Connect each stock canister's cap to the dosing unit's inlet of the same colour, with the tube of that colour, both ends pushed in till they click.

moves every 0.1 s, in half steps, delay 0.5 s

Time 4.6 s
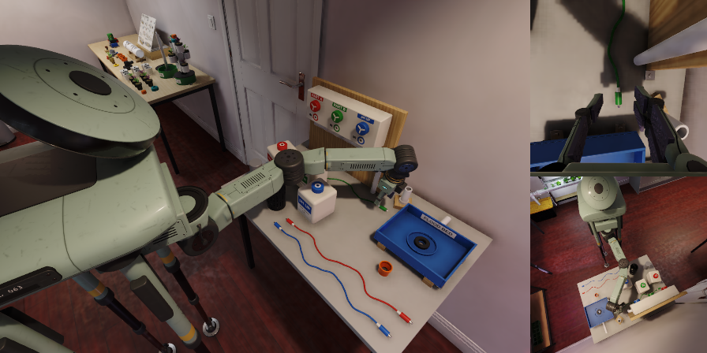C542 R601697429503597524579483559050e509643419

hold
R502500501497500497496
R503500503494500494488
R503500505489500490500
R503500503485500489487
R503502503483500488500
R505504504483500488489
R504514506485500489500
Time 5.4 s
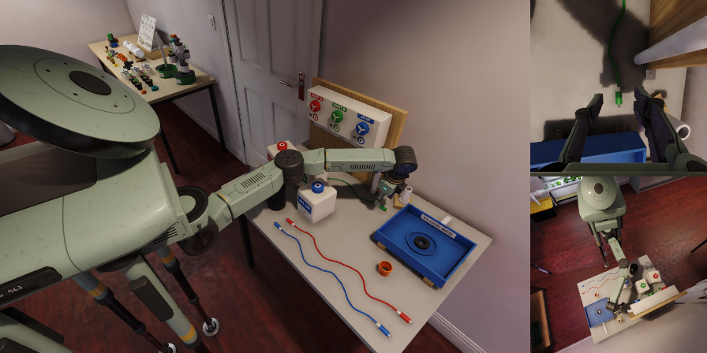C542 R602697429505597522579483559046e508643420

R504524506487500489500
R502530501
R500530500
R501522498
R500516500
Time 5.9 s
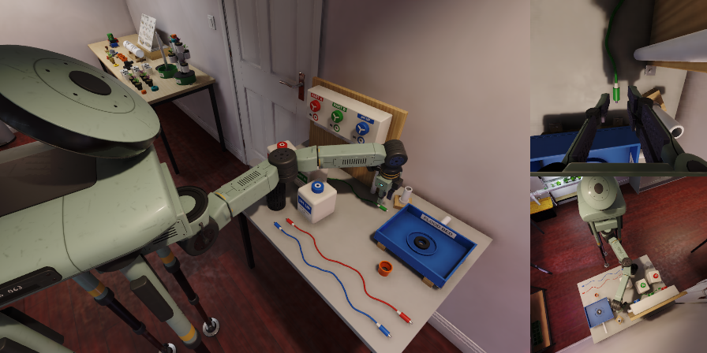C542 R603698430516598508577483562024e503646426

hold
R500502500
hold
hold
hold
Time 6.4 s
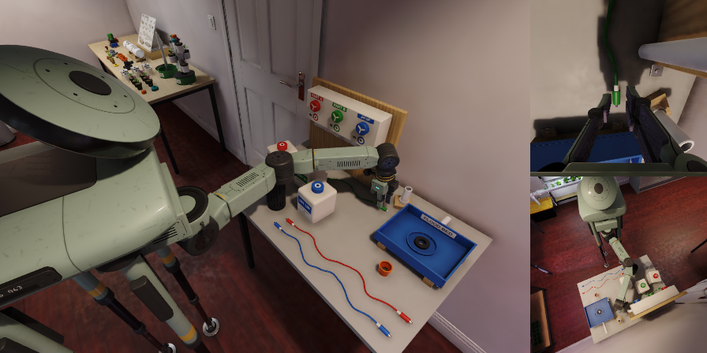C542 R603704430518598505576483562024e501650427

R500502500499500497500
R500506500
R499510502
R500512500
R500512500
R500512500
R500510500
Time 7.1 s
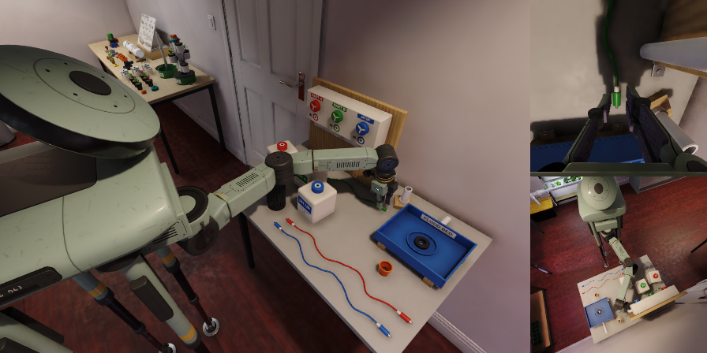C542 R603706430520598504576482562024e501651428

R500510500
R500508500
R499508502
R499506502
R500500500
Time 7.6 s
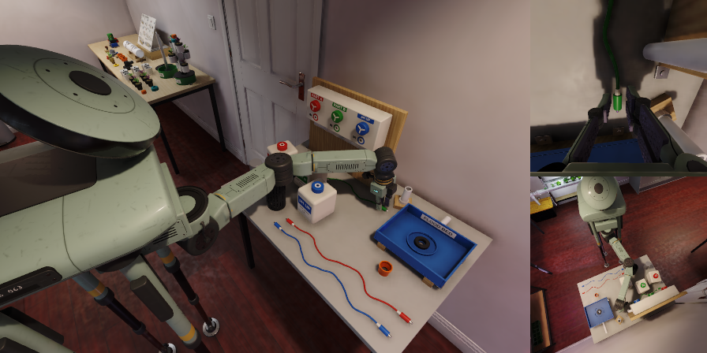C542 R603708430520598504576482562024e501652428

hold
hold
hold
hold
hold
R500500500500500500476
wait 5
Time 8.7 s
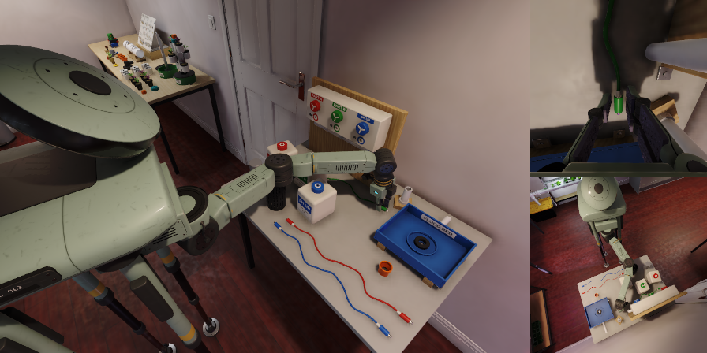C542 R603709430519598504576482562024e501653428

hold
hold
hold
hold
R490496492
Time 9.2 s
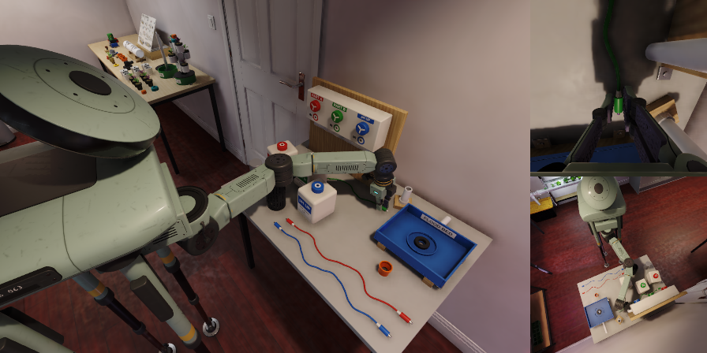C542 R603710430519598504576482562014e501653428

R478492484
R466490476500494500500
R462492470497488501500
R460498470497480501500
R463504473499474502500
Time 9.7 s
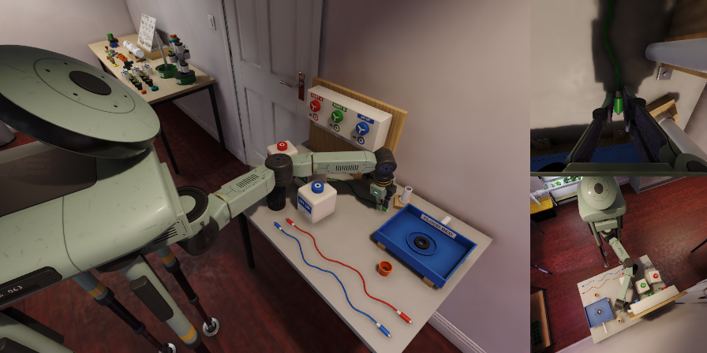C542 R603709430519598504576482562014e500653428

R473506480499478502500
R485506489499484502500
R493504496
hold
hold
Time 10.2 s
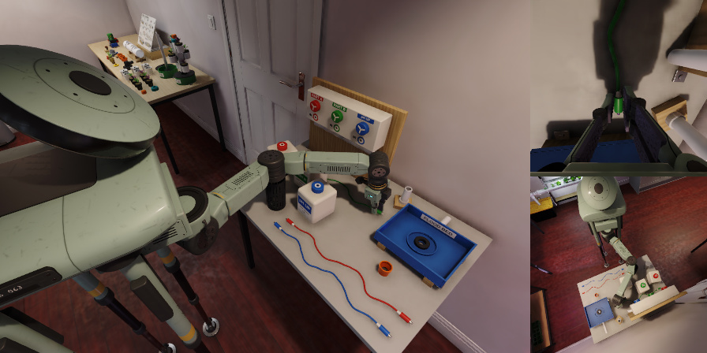C542 R594708423519598506569482570014e492653435

hold
R500500500501500498510
hold
R500500500500500500500
hold
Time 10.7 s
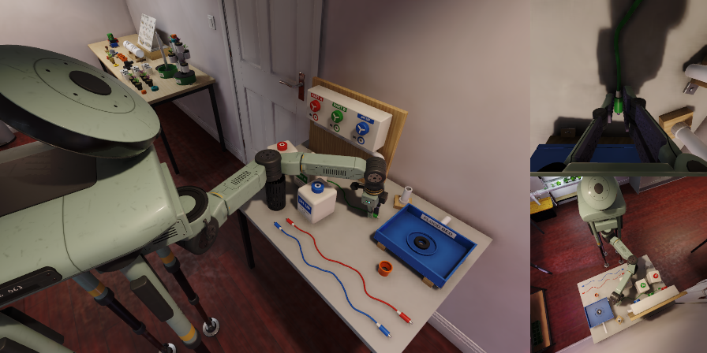C542 R591709421518598508562483577014e492654436

hold
hold
R500492500500500500507
R500478500
R499458502494500500513
R497440503481502500500
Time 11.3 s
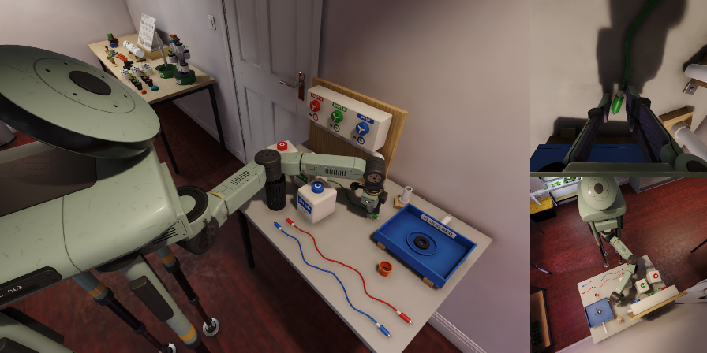C542 R591709421518598508562482577024e491654436

R496446507472502501508
R497472508472502503500
R498500506478500503510
R499522502
R500528500
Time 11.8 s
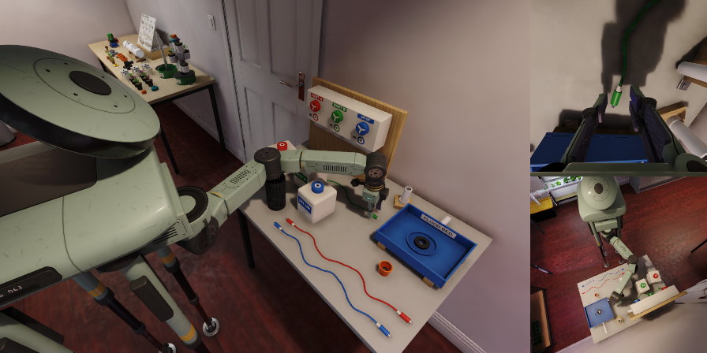C542 R590701421518598502562487577037e491651436

R501522498
R500512500
hold
hold
hold
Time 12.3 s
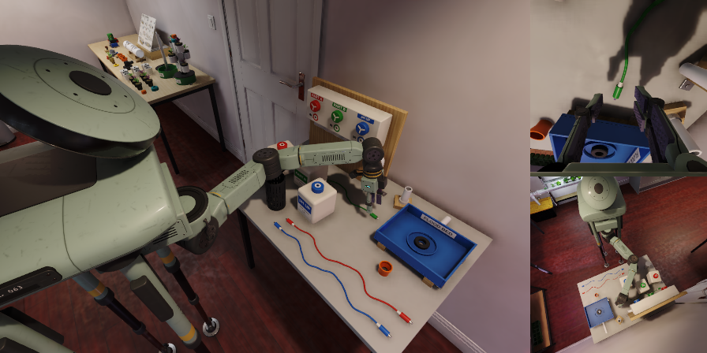C542 R590701422517598487562500578050e490653436

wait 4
R500504500503514497494
R502508501506528496485
R501512503506538494500
R501516503507540492500
R501524503506528494500
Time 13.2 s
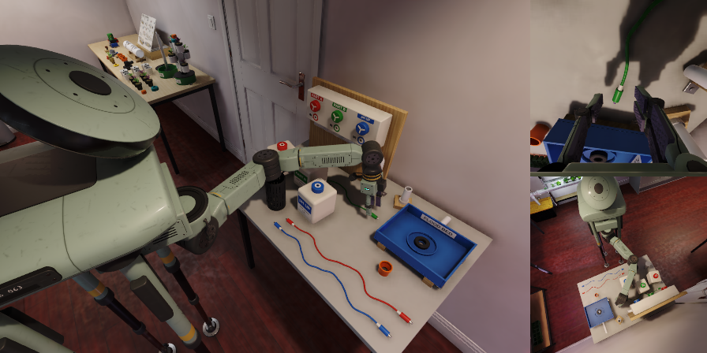C542 R590702422517598487563499578050e490654436

R499528502503514497500
R499524502
R499518502500500500465
hold
hold
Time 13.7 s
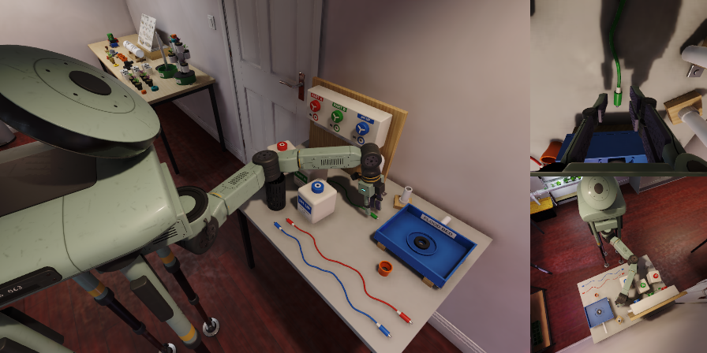C542 R590706423518597487582492557035e489656437

hold
hold
hold
hold
hold
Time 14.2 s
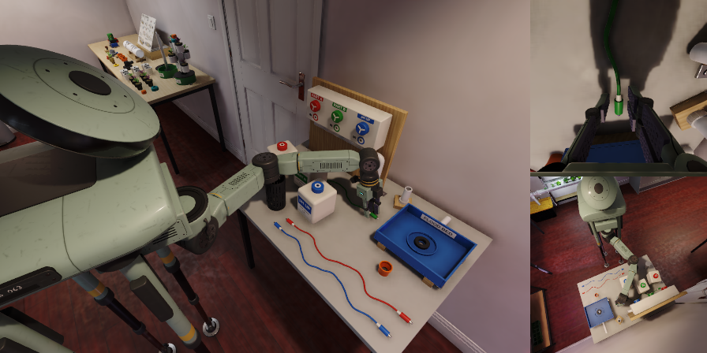C542 R590710423518597487583492555017e489658437

hold
hold
hold
hold
R500482500
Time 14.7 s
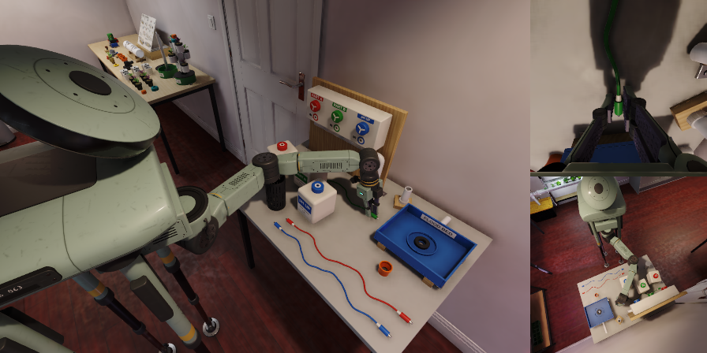C542 R590710423518597487583491555014e489658437

R501462498
R502436494503502499500
R504418489505506497500
R504404476508512496500
R506396464513520494500
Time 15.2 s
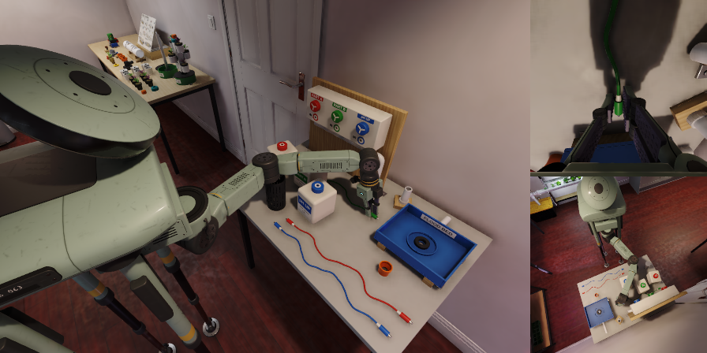C542 R590709423518597487583491555014e489657437

R507394460516526489500
R508392458518532485500e502450494
R503394461518540483500e497456497
R498394461519546481500
R494394460520554479500
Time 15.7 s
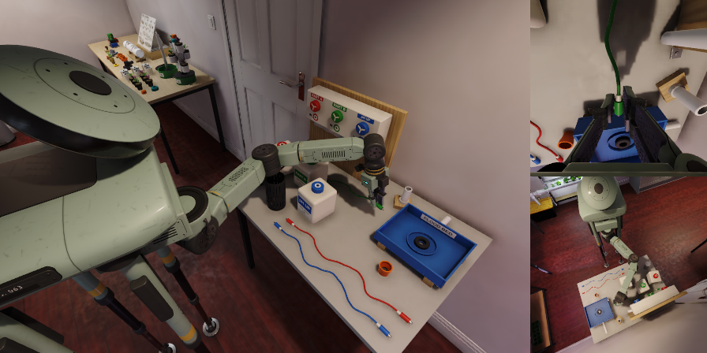C542 R591684417522597493588484545014e491645437

R491394459520560477500
R489398456521564475500
R486398453523568476500
R486400447525570477500
R486402442524570479500
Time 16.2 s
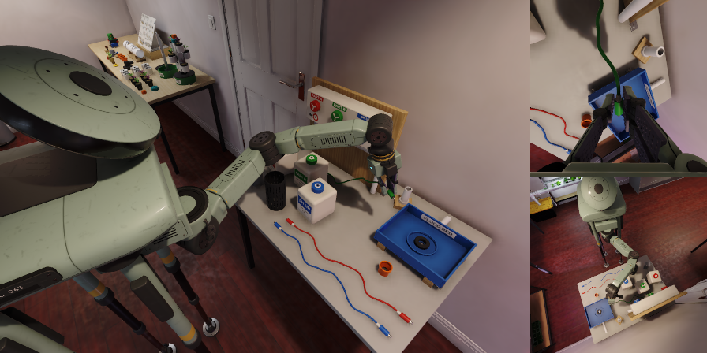C542 R591656406537593498593463502014e489632436

R487406439526568479500
R490406435530564480500e516468478
R491404427533560477500
R491408425535556476500
R487414426541556472500
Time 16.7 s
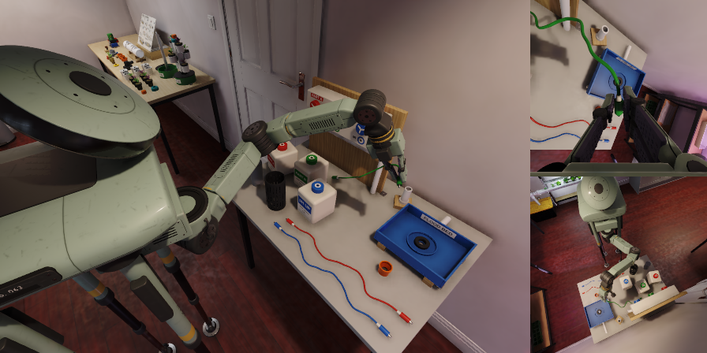C542 R587629393552585489565452441014e486623436

R484418429546558469500
R479424438549558468500
R472426444551558467500
R464430450552560465500
R458434454554560463500e502504501
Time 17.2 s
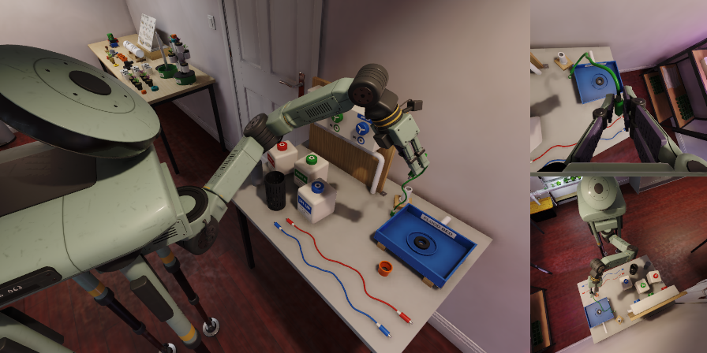C542 R584607375561578485518468407014e489613429

R453438459554562463500e512518502
R450448460556560466500e505512504
R450462460559554463500e491502508
R451472456565548458500e484498511
R456484454570538456500e482492509
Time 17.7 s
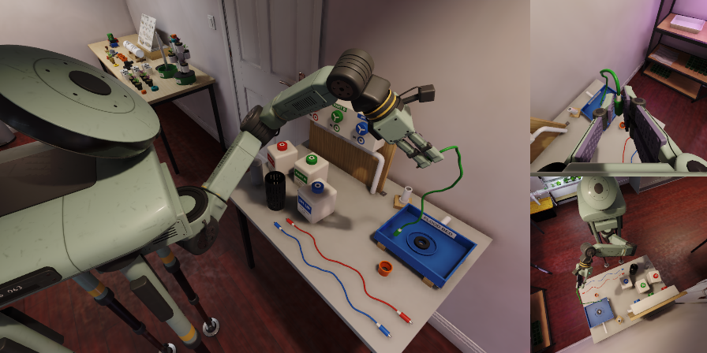C542 R576587361575564482463518409014e488607427

R461494453572532455500
R465498454576528456500e489492502
R470500458575526458500e506502496
R475500466565522465500e505502497
R480500477551516475500e494496504
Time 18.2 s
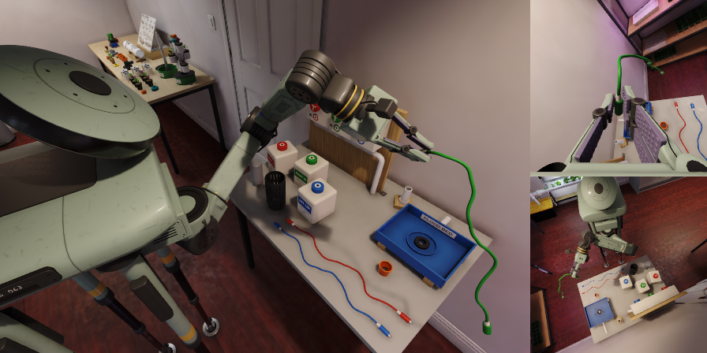C542 R562578348586545478450579466014e486607428

R485500487535512484500
R492500491520508490500
R499500497510504495500
hold
hold
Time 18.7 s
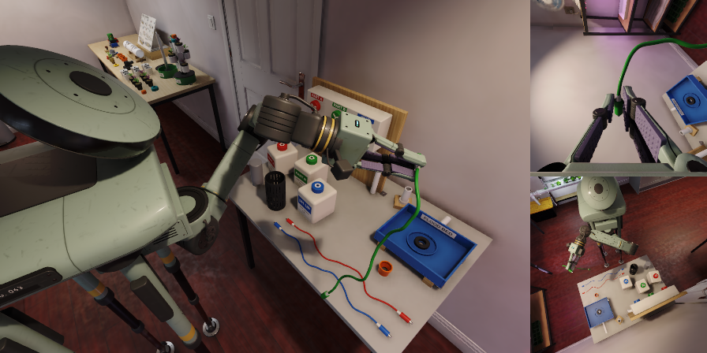C542 R556578340594529481476594523014e485606428

hold
R500500500 B499502500
B498507500
B497513500
B495519500
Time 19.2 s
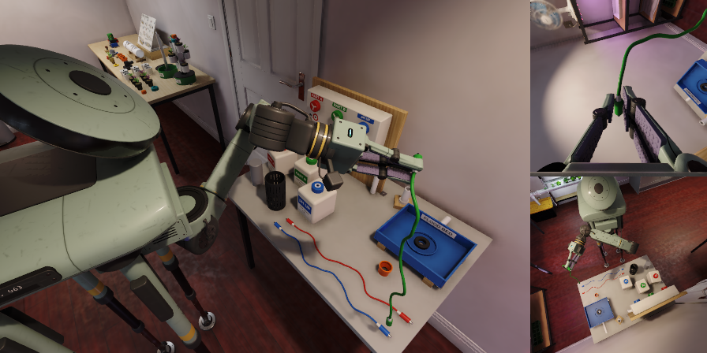C542 R554578339594526480481592534014e484605429

B493524500
B492529499
B491533499
B490537499
B490539500
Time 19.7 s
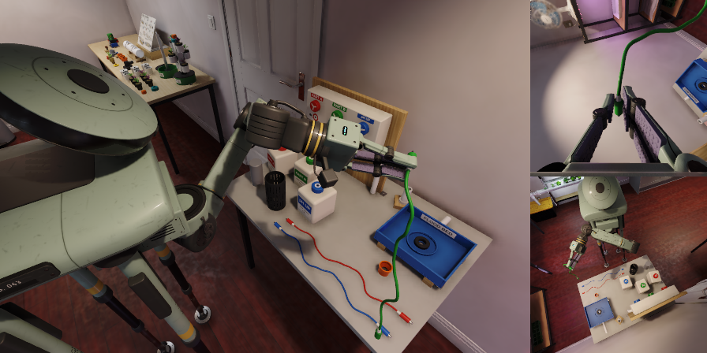C542 R551578342594526480481592533014e480605432

B489542500
B489542499
B488543499
B488543499
B489541500
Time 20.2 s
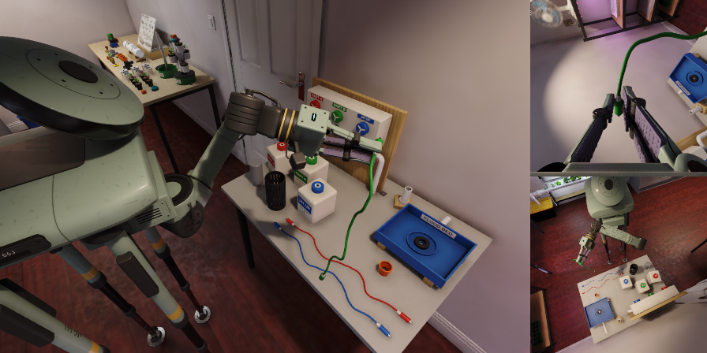C542 R539578356594526480481592533014e468605446

B490540500
B490537499
B491534499
B492528500
B493524500
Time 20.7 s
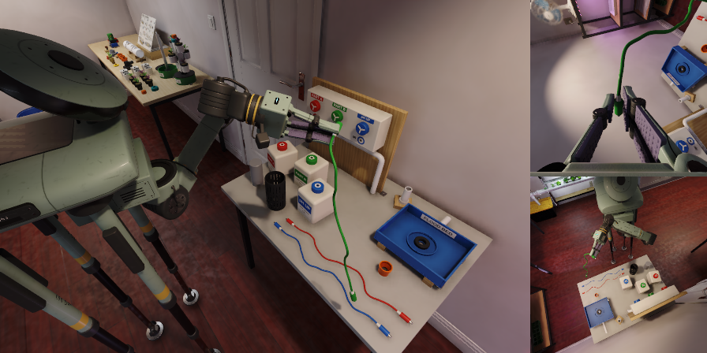C542 R522577375594526480481592533014e453605463

B495519500
B497514500
B498508500
hold
hold
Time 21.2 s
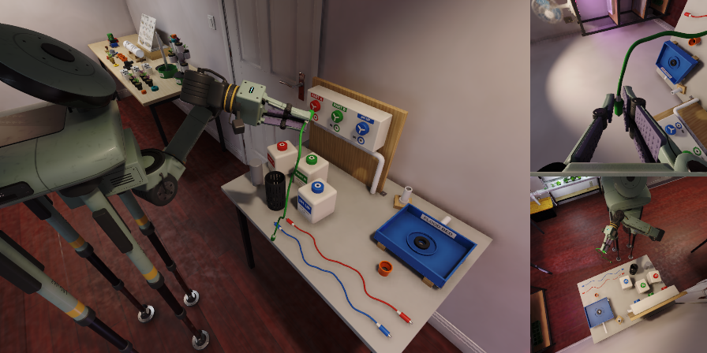C542 R512578386594526480481592533014e441605476

hold
hold
hold
hold
hold
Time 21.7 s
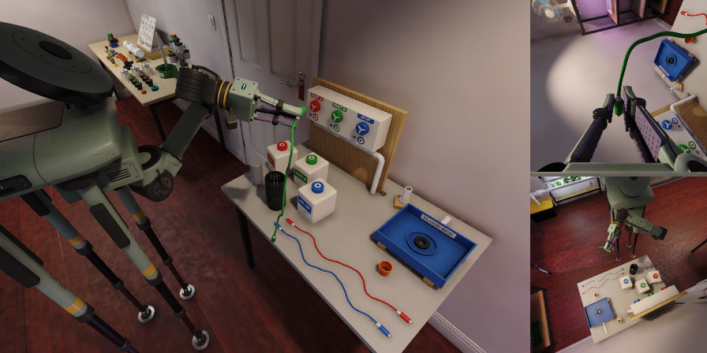C542 R509578389594526480481592534014e439605479

hold
hold
hold
hold
hold
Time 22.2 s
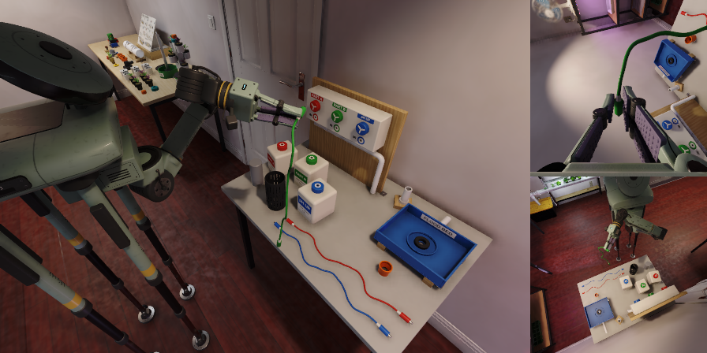C542 R509578389594526480481592533014e439605479

R491520516506500513500
R482542534513502525500
R476564555517508533500
R473582569515512537500
R483588578515516532500e483572545
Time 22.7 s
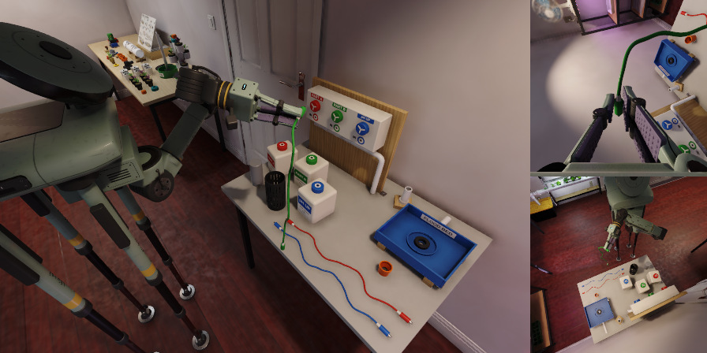C542 R509578389594526480481592533014e439605479

R497588585515520530500e486584544
R517582590515518530500e487570532
R531576592517512533500e489546520
R544568590517506533500e497524508
R553564589517502531500e504512501
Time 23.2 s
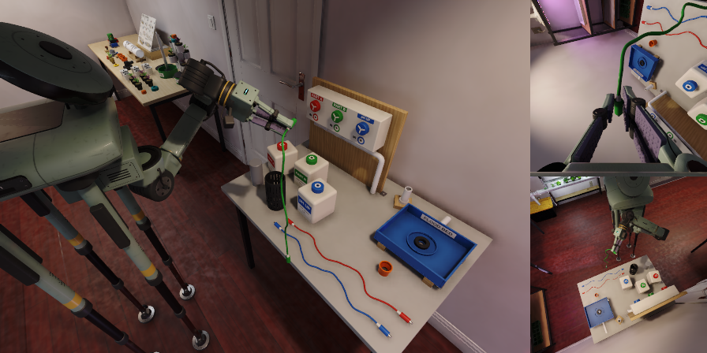C542 R504595404582552478462580547014e434615488

R555562590516502528500e509508497
R555562590515504524500e512508496
R557562590515504520500e511514497
R558564591512506515500
R559562589511506512500
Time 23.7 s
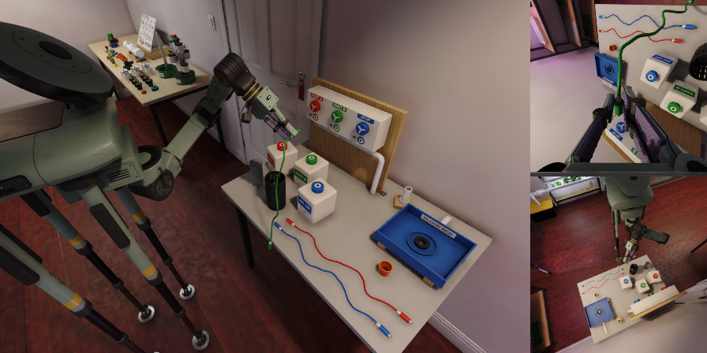C542 R513615427561576479448559562014e432628493

R557562590511508512500
R557560590511508510500
R555556583510506509500
R549544569508504507500
R543530550
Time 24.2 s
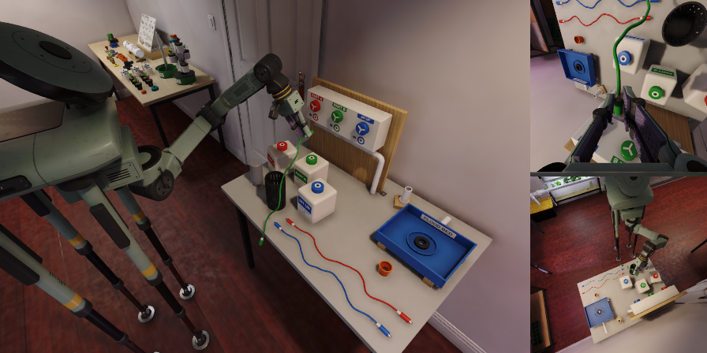C542 R529633454543589485442540571014e435632492

R537520533504500501500
R530514523
R519508513
R511504510
hold
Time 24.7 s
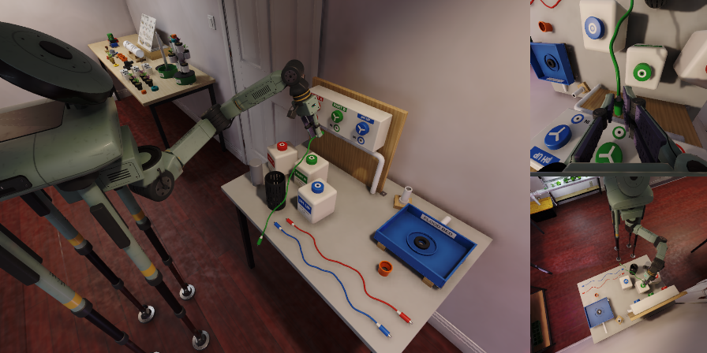C542 R541645471536593488444532576014e441634489

hold
hold
hold
hold
hold
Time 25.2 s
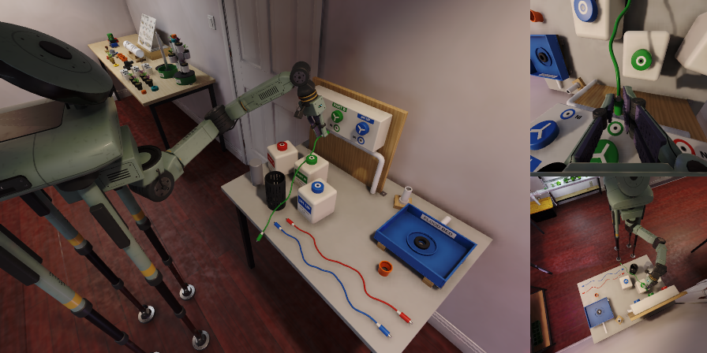C542 R546647475536593489443531576014e444633487

hold
R502498501
R508498501
R512498502
R511498504
R509498505
R509498505
R511498506500498500500
R511498506
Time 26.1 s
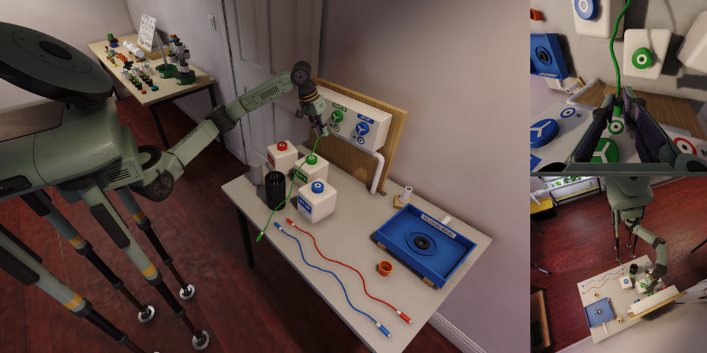C542 R547647475536593489443531576014e445633486

R509500505
R509500505
R511498506
R511498506
R509498505
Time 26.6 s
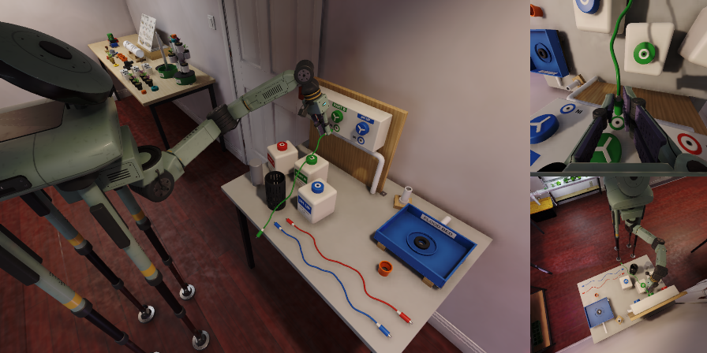C542 R550646476536593489443531576014e447631484

R509500505
R510500508
R510500508
R508500507
R510500508
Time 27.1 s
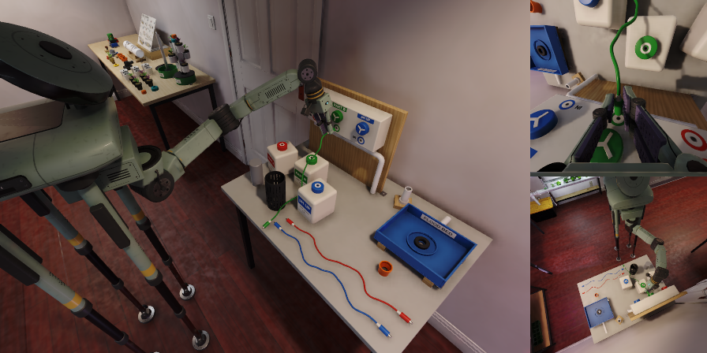C542 R552646478536593489443531576014e450630482

R514500509501498496500
R515500511
R517502512504498495500
R520502515504498493500
R524502516
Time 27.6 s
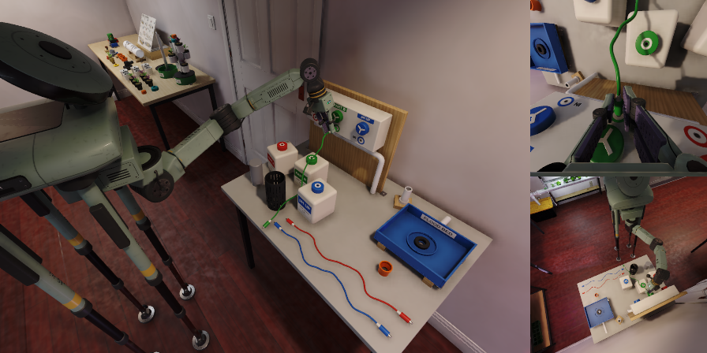C542 R554646479535593489443531576014e452629480

R524502516505498491500
R502504501500500500500
hold
hold
hold
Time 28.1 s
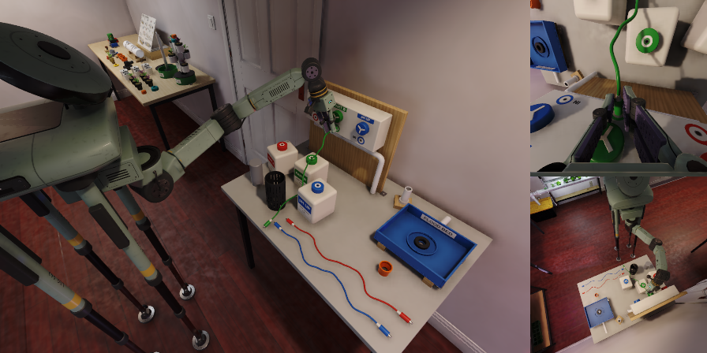C542 R555646480535593489442531576014e453629478

hold
hold
R500500500
hold
hold
